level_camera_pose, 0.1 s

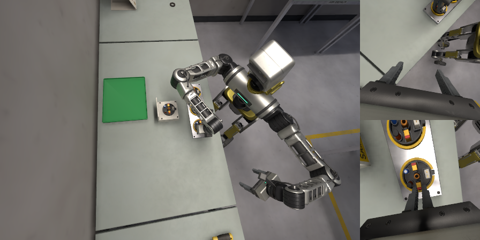R 229 911 277, -3 98 19, 99 0 15, 11. L 404 776 12, -27 91 32, 77 0 64, 84. Base. Camera 953, 10 93 34, 99 -10 0
R557728319497598519599500515011 L601694253473591532577500564084 B500500500

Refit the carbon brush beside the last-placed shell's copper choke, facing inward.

R557729319497598519599500515000
